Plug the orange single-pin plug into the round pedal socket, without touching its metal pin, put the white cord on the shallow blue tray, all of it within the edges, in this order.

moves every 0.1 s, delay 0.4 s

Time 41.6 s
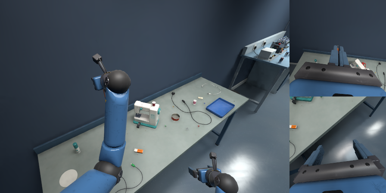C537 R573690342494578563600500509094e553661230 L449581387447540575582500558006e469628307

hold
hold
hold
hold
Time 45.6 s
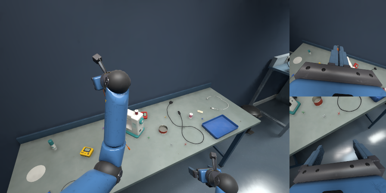C537 R573690342494578563600500509094e554661230 L449581387447540575582500558006e469628307

B525431527
B524430527
B524430527
B525430527
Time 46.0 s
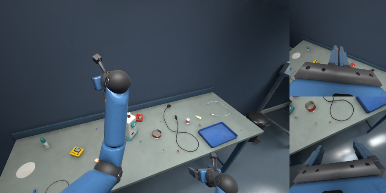C537 R573690342494578563600500509094e554661230 L449581387447540575582500558006e469628307

B525430527
B524430527
B524431526
B524431526
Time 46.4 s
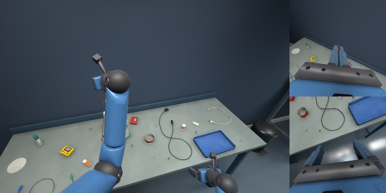C537 R573690342494578563600500509094e553661230 L449581387447540575582500558006e469628307

B523432526
B523434526
B523435525
B522436525
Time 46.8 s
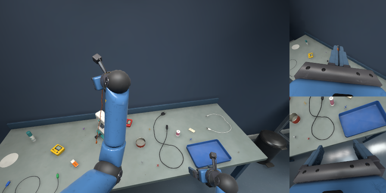C537 R573690342494578563600500509094e553661230 L449581387447540575582500558006e469628307

B521438524
B521440523
B520442522
B519444522
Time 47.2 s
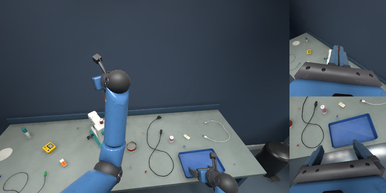C537 R573690342494578563600500509094e553661230 L449581387447540575582500558006e469628308

B518447521
B517450519
B516452518
B515454517
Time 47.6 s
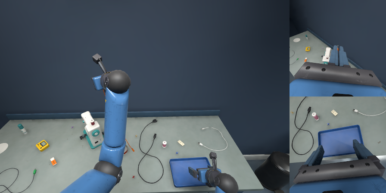C537 R573690342494578563600500509094e553661230 L449581387447540575582500558006e469628307

B514457516
B513461515
B512464514
B511468513
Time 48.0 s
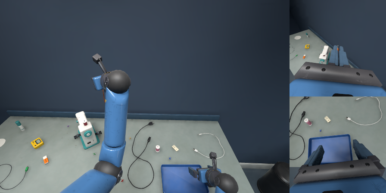C537 R573690342494578563600500509094e556661231 L449581387447540575582500558006e471628308

B510471511
B509475510
B507478509
B506482507
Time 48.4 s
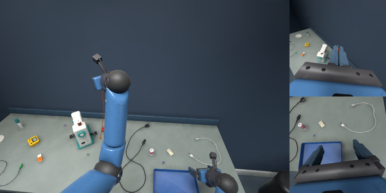C537 R573690342494578563600500509094e553661230 L449581387447540575582500558006e468628307

B505485505
B503489504
B502493503
hold
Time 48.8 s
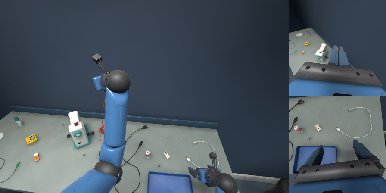C537 R573690341494578563600500509094e553661230 L449581387447540575582500558006e469628307

hold
hold
hold
hold
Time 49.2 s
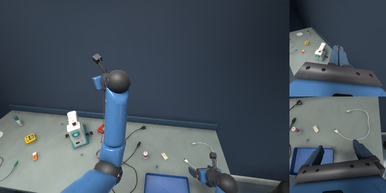C537 R573690341494578563600500509094e553661230 L449581387447540575582500558006e468628307

hold
hold
hold
hold
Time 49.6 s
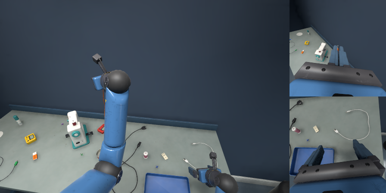C537 R574690342494578563600500509094e554661230 L449581387447540575582500558006e469628307

hold
hold
hold
hold
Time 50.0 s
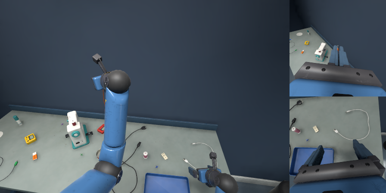C537 R573690342494578563600500509094e553661230 L449581387447540575582500558006e469628307

hold
hold
hold
hold
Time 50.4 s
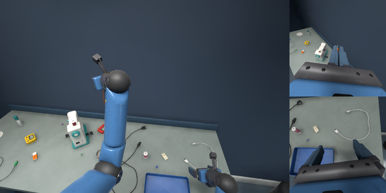C537 R573690342494578563600500509094e554661230 L449581387447540575582500558006e469628307

hold
hold
hold
hold
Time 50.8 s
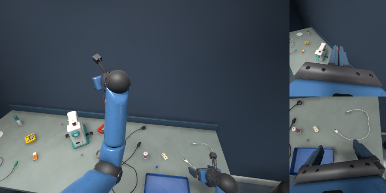C537 R573690342494578563600500509094e553661230 L449581387447540575582500558006e469628307

hold
hold
hold
hold
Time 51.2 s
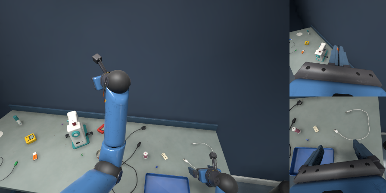C537 R573690342494578563600500509094e553661230 L449581387447540575582500558006e469628307

hold
hold
hold
hold
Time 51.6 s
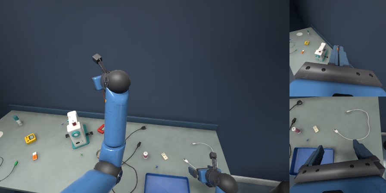C537 R573690342494578563600500509094e554661230 L449581387447540575582500558006e469628307

hold
hold
hold
hold
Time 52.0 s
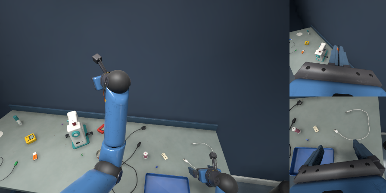C537 R573690342494578563600500509094e553661230 L449581387447540575582500558006e469628307

hold
hold
hold
hold
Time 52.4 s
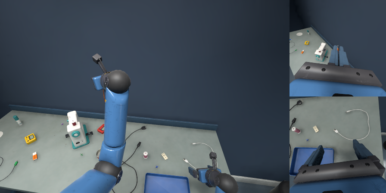C537 R573690342494578563600500509094e553661230 L449581387447540575582500558006e469628307

hold
hold
hold
hold
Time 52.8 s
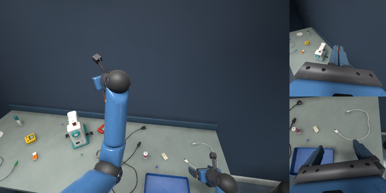C537 R573690342494578563600500509094e553661230 L449581387447540575582500558006e469628307

hold
hold
hold
hold
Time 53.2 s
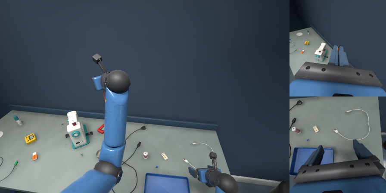C537 R573690342494578563600500509094e553661230 L449581387447540575582500558006e469628307

hold
hold
hold
hold
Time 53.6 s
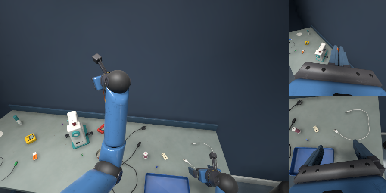C537 R573690342494578563600500509094e553661230 L449581387447540575582500558006e469628307

hold
L503501497
L507504493
L512507488
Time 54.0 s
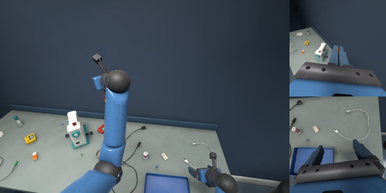C537 R573690342494578563600500509094e553661230 L449581387447540575582500558006e469628307

L517510484
L523515479
L527519475499501500500
L528525473
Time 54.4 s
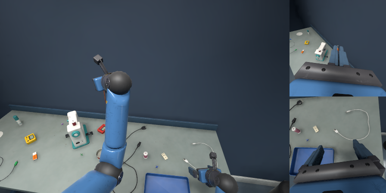C537 R573690342494578563600500509094e554661230 L450582386447540575582500558006e470629306

L526531474498501499500
L520537478498501499500
L513541483499501499500
L506546488499502499500
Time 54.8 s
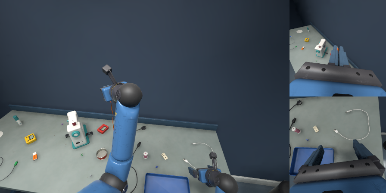C537 R573690342494578563600500509094e553661230 L460589377448540575582500557006e475635298

L501549492498502499500
L497551495498501499500
L495551497499501499500
L492551498499502499500
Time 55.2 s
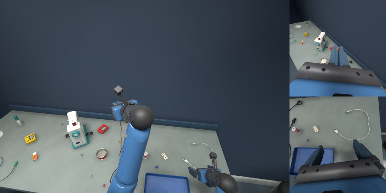C537 R573690342494578563600500509094e553661230 L469605368449542575583500556006e475645284

L491551498498502499500
L489550499
L486549500499501499500
L482547502499502499500
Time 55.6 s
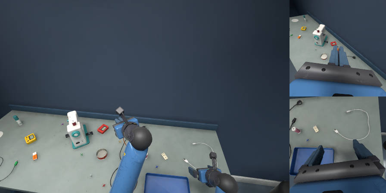C537 R573690342494578563600500509094e554661230 L469627365451544575584500554006e466654270

L479546503499502499500
L476545503499502499500
L473543504
L471541506498501500500
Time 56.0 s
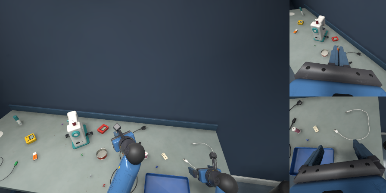C537 R573690342494578563600500509094e553661230 L464649365453546575585500552006e458659258

L470540507498501499500
L468539508499502499500
L467537509499502500500
L465535511499501500500
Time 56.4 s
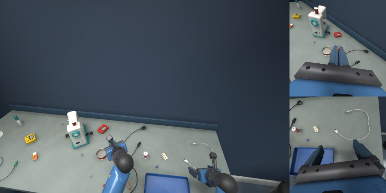C537 R573690342494578563600500509094e554661230 L453670367456548576586500550006e452661249

L463532514499501499500
L462528516
L460524518499501500500
L458521520
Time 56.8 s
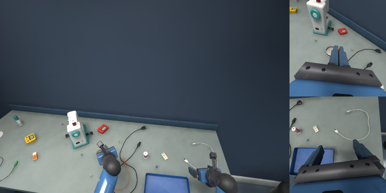C537 R573690342494578563600500509094e553661230 L439687370458550576588500548006e449661247

L457518522
L459515521
L462511520
L467508517
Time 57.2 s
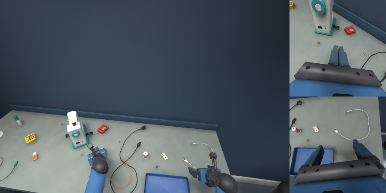C537 R573690342494578563600500509094e553661230 L422701377460552576588500547006e448660253

L473505513
L482503509
L489501505
L495500502
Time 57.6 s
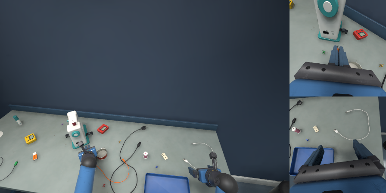C537 R573690342494578563600500509094e554661230 L404708386460552576588500547006e443658265

hold
hold
hold
hold
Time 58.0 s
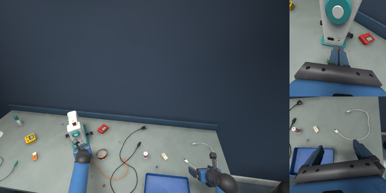C537 R573690342494578563600500509094e554661230 L395710390460552575588500547006e439655272

hold
hold
hold
hold
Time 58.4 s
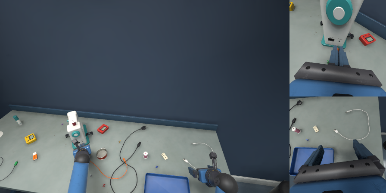C537 R573690342494578563600500509094e553661230 L395710390460552575588500547006e439655272

hold
hold
hold
L499500505
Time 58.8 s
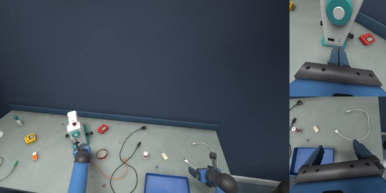C537 R573690342494578563600500509094e554661230 L395710390460552575588500547006e439655272

L498500510500501499500
L498500510
L497500506500500500500
hold
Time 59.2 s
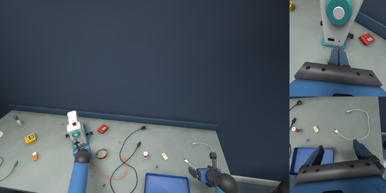C537 R573690342494578563600500509094e554661230 L395710390460552575588500547006e439655272

hold
L500499500
hold
hold
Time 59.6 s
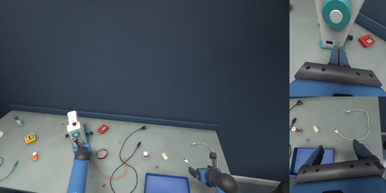C537 R573690342494578563600500509094e554661230 L394710394461552576589500546006e438653276

L500500501
L499499502
L499499502
L498500502
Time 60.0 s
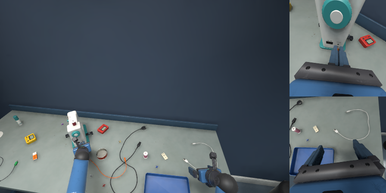C537 R573690342494578563600500509094e553661230 L394710394461552576589500546006e438653277

L498500503
L498500503
hold
hold
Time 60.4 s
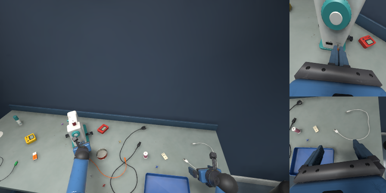C537 R573690342494578563600500509094e554661230 L393710394461552576589500546006e437653278

hold
hold
L498500504
L497500506
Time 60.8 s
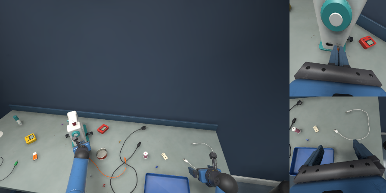C537 R573690342494578563600500509094e553661230 L393710396461552576589500546006e437652279

L496499507
L496499508
L496499509
L495499510
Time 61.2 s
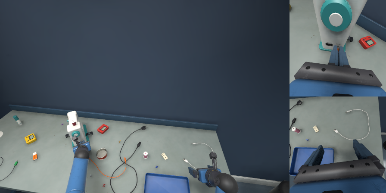C537 R573690342494578563600500509094e553661230 L393710396461552576589500546006e437652280

hold
hold
L495498509
L495498509
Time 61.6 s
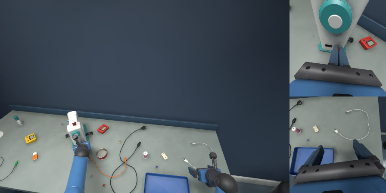C537 R573690342494578563600500509094e553661231 L392711398461553575589500546006e435650283

hold
L495498510
L494498511
hold
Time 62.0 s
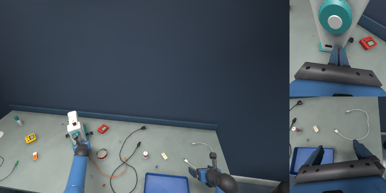C537 R573690342494578563600500509094e553661231 L391711398461554575589500546007e435650284

hold
L499503502499500500500
hold
hold
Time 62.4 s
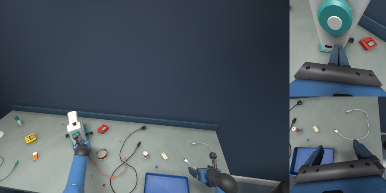C537 R573690342494578563600500509094e553661231 L391711399461554575589500546007e435649285

hold
hold
L499502503500500500513
hold
